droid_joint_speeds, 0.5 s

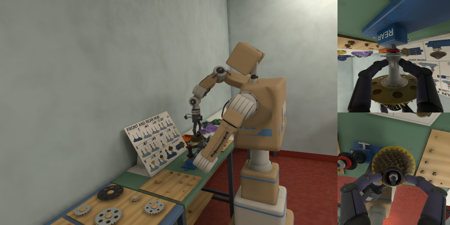R joints 120 -8 -128 85 -50 32 -92, 404 -57 968, 0 0 -100, 11 -99 0, 47, tips 0 -33 130, 0 31 131. L joints 33 18 -87 107 26 -45 -58, 400 -53 887, 69 -59 -42, 66 76 0, 17, tips 0 17 145, 0 -17 145. Torso joints 519. Base. Camera -199 1174 1426, 54 -81 -20, -84 -53 -11

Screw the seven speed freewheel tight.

[0.01, -0.02, -0.03, -0.01, 0.03, 0.02, -1.63, 0.80, 0.000, 0.011, 0.000, 0.000, -0.015, 0.000, 0.00, 0.00, 0.00, 0.00, 0.00, 0.00, 0.00, 0.98, 0.000, 0.000, 0.000, 0.000, 0.000, 0.000, 0.000, 0.000, 0.000, 0.000]
